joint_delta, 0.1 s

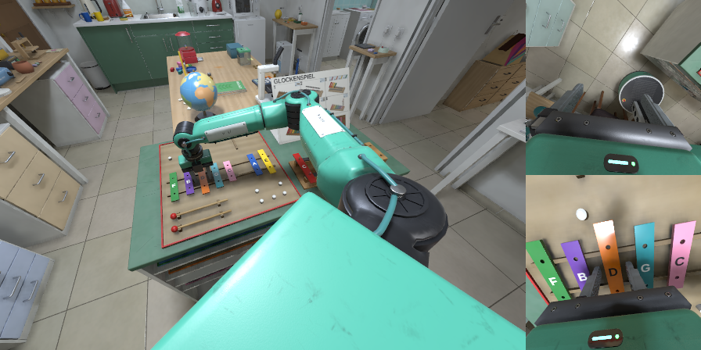R joints 81 43 -95 93 -98 79 76, 620 -238 20, 0 -1 -100, -42 -91 0, 46. L joints -6 114 18 114 117 -90 29, 442 447 318, 0 0 -100, 0 -100 0, 110. Torso joints 570. Base. Head -46 48. Camera 109 -56 579, 46 -48 -75, -72 -69 0

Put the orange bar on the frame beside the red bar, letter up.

R500500500501500501500460
